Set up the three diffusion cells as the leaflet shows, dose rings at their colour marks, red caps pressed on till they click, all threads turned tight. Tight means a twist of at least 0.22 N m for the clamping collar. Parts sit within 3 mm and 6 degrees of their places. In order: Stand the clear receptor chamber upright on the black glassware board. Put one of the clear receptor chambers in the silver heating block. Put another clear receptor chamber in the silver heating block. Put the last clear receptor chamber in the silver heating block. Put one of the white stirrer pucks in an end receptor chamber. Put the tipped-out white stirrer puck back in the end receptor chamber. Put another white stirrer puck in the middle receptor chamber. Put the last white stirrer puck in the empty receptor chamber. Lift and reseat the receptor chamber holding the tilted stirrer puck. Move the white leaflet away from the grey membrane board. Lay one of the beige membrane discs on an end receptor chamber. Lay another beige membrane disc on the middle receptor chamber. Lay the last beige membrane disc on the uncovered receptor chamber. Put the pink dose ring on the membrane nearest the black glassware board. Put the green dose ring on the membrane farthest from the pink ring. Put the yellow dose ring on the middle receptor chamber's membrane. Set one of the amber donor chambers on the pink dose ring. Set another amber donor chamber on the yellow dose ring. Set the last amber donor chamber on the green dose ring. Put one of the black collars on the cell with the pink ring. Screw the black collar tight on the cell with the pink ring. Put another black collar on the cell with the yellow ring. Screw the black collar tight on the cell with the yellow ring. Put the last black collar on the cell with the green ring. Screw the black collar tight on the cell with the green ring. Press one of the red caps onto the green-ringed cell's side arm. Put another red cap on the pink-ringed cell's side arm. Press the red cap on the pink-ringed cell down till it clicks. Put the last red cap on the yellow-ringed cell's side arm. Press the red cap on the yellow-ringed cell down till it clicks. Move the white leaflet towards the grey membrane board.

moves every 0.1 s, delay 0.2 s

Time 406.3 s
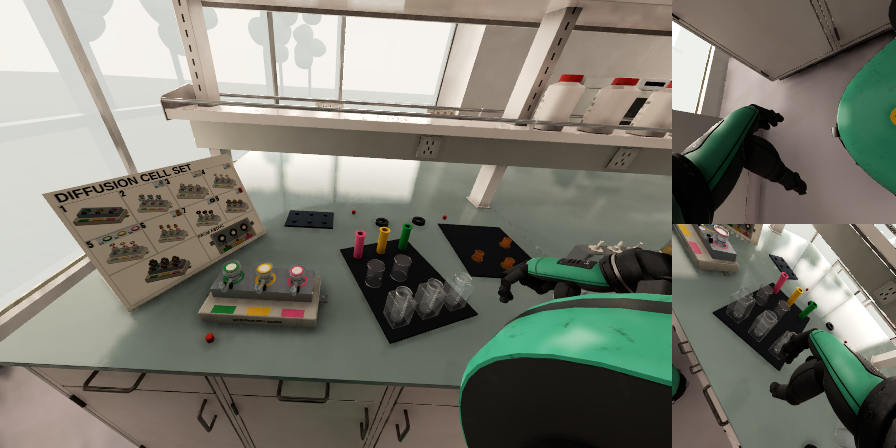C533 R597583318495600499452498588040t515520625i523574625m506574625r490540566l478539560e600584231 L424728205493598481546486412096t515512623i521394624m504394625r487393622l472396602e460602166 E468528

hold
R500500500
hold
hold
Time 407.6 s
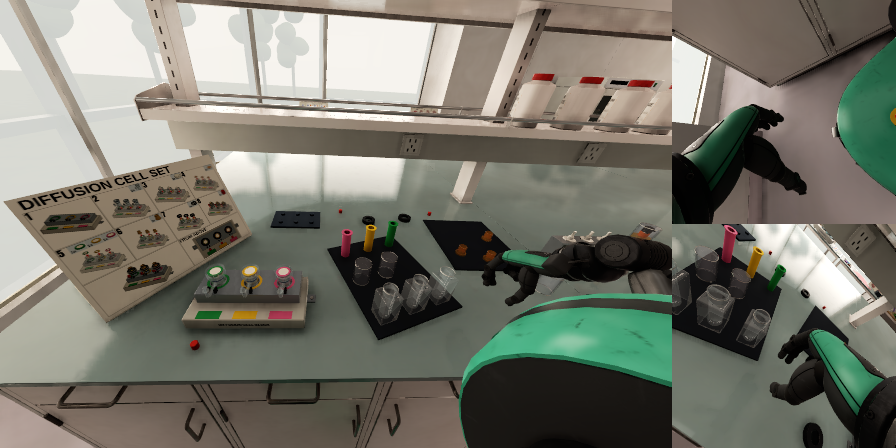C533 R603594338496600500481500598040t515520625i523574625m506574625r490540566l478539560e603585240 L424728205493598481546486412096t515512623i521394624m504394625r487393622l472396602e461602165 E468528

R515515554501513499500
R515511556501513498500
R514507557500513498500
R514503557500513499500
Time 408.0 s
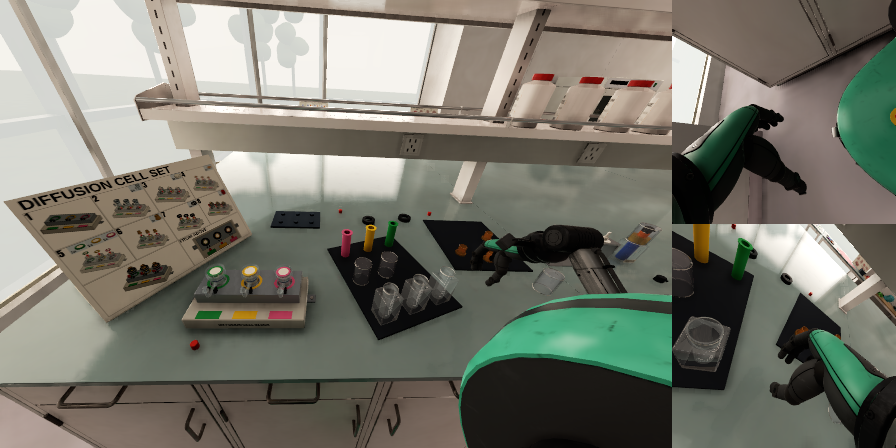C533 R610602363497600500502500600040t515520625i523574625m506574625r490540566l478539560e607582260 L424728205493598481546486412096t515512623i521394624m504394625r487393622l472396602e461602165 E468528

R515499557501514499500
R515495557501516498500
R514493554501517498500e499466548
R511494543501515499500
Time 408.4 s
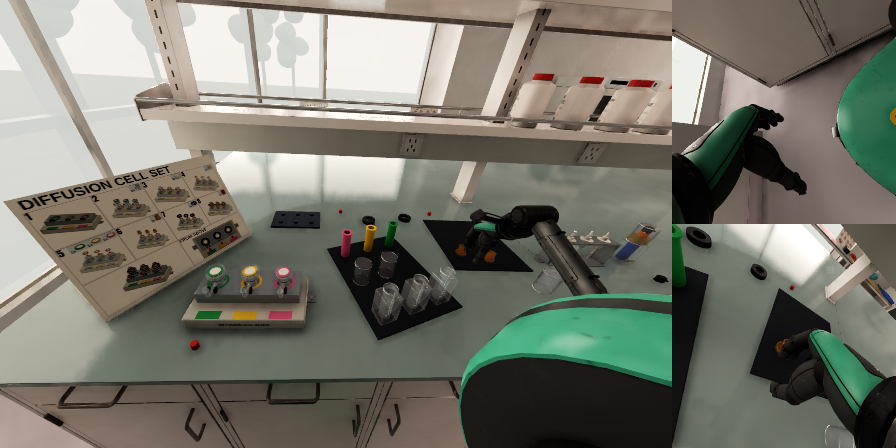C533 R616603386498600499522501598040t515520625i523574625m506574625r490540566l478539560e608573281 L424728205493598481546486412096t515512623i521394624m504394625r487393622l472396602e461602165 E468528

R509496529501512499500
R506498516501508499500
R503499508501504499500
hold
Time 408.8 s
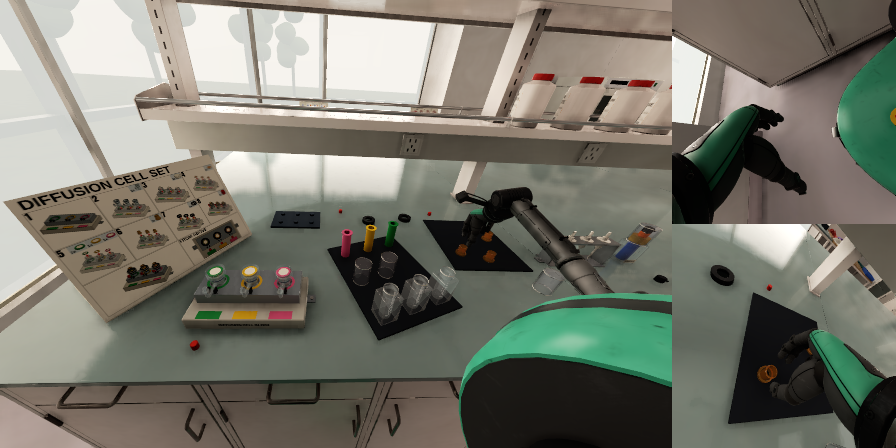C533 R620601400499600499538501592040t515520625i523574625m506574625r490540566l478539560e606563293 L424728205493598481546486412096t515512623i521394624m504394625r487393622l472396602e461602165 E468528

hold
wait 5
R501500499
hold
hold
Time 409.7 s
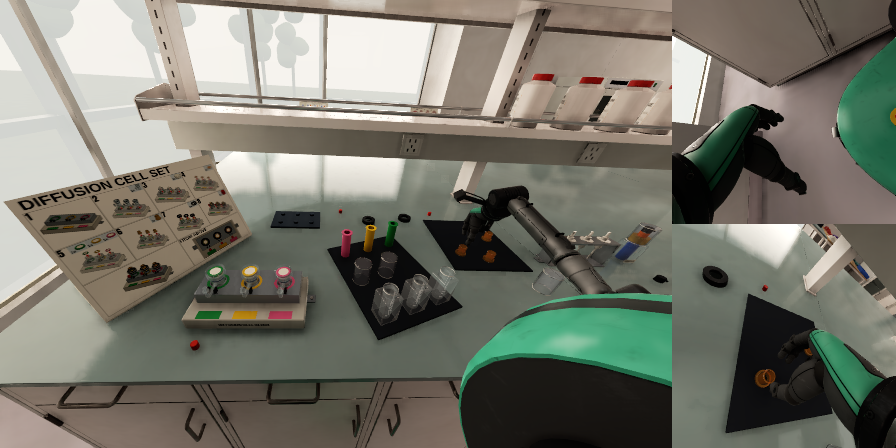C533 R620601400500600500539500592040t515520625i523574625m506574625r490540566l478539560e606563293 L424728205493598481546486412096t515512623i521394624m504394625r487393622l472396602e461602165 E468528

hold
R499506499
R499513498
R499519498
R499520499
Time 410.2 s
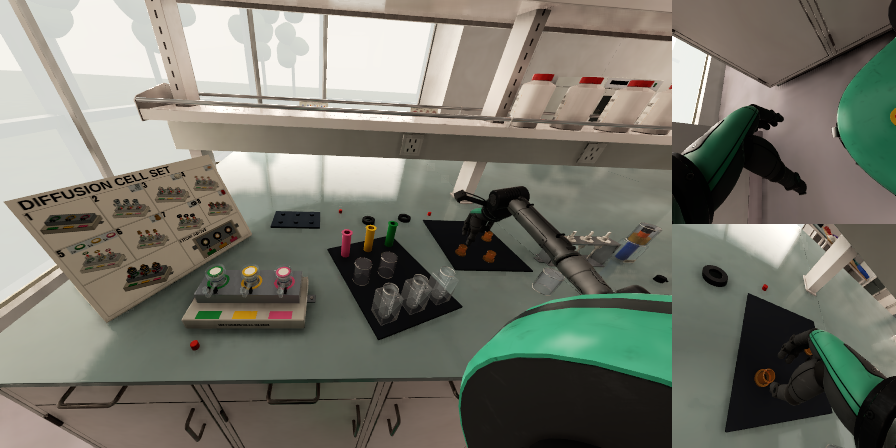C533 R620603400500600500539500592040t515520625i523574625m506574625r490540566l478539560e606564293 L424728205493598481546486412096t515512623i521394624m504394625r487393622l472396602e461602166 E468528

R500517499
R500512500
R500508500
R499505500
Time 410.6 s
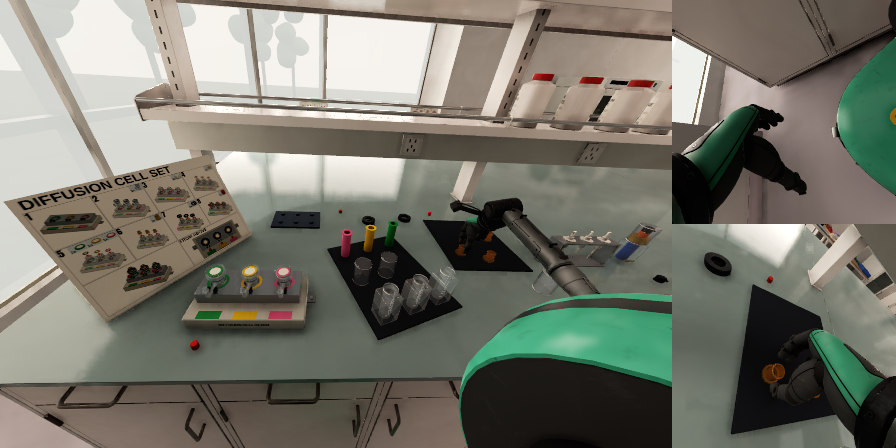C533 R620610399500600500539500592040t515520625i523574625m506574625r490540566l478539560e605566292 L424728205493598481546486412096t515512623i521394624m504394625r487393622l472396602e461602165 E468528

hold
hold
hold
Rt500504500i500498500m500497500
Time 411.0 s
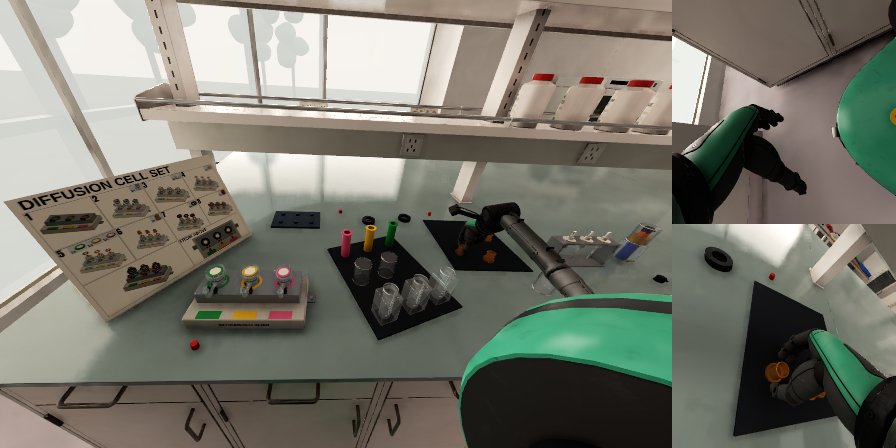C533 R620613399500600500539500592040t515520625i523574625m506574625r490540566l478539560e605567292 L424728205493598481546486412096t515512623i521394624m504394625r487393622l472396602e461602165 E468528

Rt500509500i500492500m500492500
Rt500513500i500489500m500488500
Ri500489500m500490500
Rt500505500i500495500
Rt501503498i500499499m500500499
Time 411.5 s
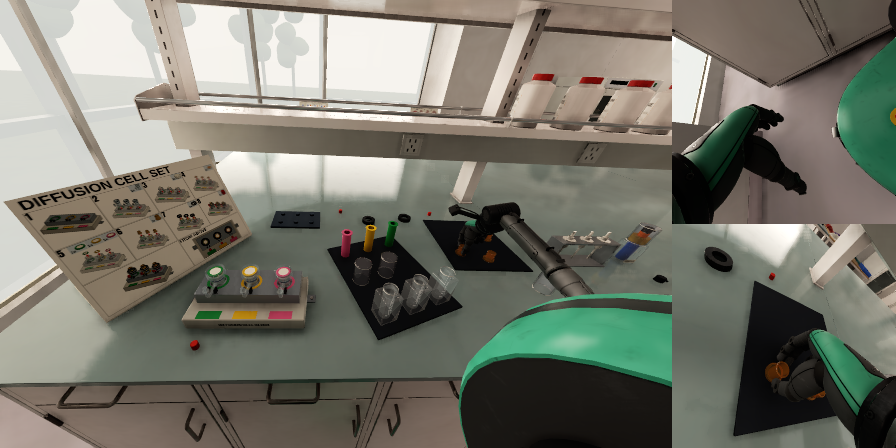C533 R620612399500600500539500592024t515528625i524567625m506566625r490540566l478539560e605567292 L424728205493598481546486412096t515512623i521394624m504394625r487393622l472396602e461602165 E468528

Rt501508497i499498498m500499498r500500498l501500498
Rt502512496i499495498m500496498r500500497
R500499500t501511497r500500497l501500497
R500494500r500500497
